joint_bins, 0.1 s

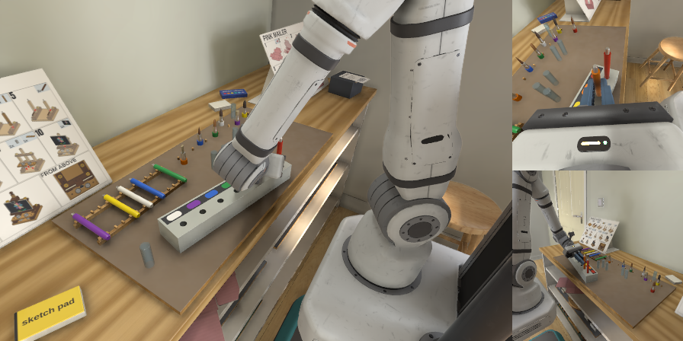R joints -30 10 143 -61 71 152, 373 -32 100, 20 -84 -51, -97 -23 0, 11. Torso joints 345. Base. Camera 111 499 502, 38 -71 -59, -86 -50 5

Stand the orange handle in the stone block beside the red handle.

128 129 128 128 127 129 19 128 128 128 128
